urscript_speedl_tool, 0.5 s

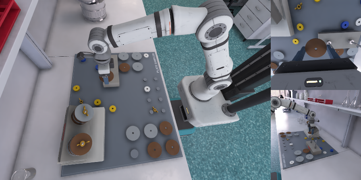R -98 544 356, 0 100 0, -16 0 99, 74. Base. Camera 710, 9 89 45, 99 -10 0

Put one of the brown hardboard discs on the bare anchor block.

speedl(in_tool([0.020, 0.070, -0.021, 0.01, 0.00, 0.06]), a=5)
rq_move(107)
set_base([0.000, 0.000, 0.000])
